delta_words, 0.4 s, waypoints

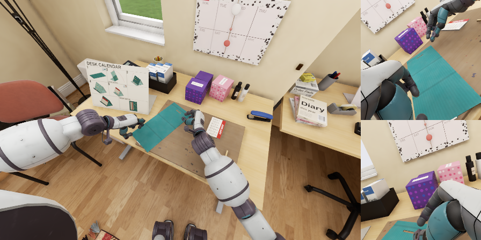R 31 632 475, -58 58 57, 60 -18 78, 1, tips 21 43 153, 24 73 155, 9 55 93. L -253 643 379, 4 100 7, -69 8 -72, 23, tips 24 -28 133, 25 -89 135, 8 -54 93. Base. Head 8 55. Camera 719, 0 82 58, 100 0 0

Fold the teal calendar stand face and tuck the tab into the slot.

R left 10 down 23 away 6 tipaway 0 open 1t500500500i500500500m500500500 L left 2 down 25 away 1 tipnear 2 open 1t500500500i500499500m500500500 B500500500
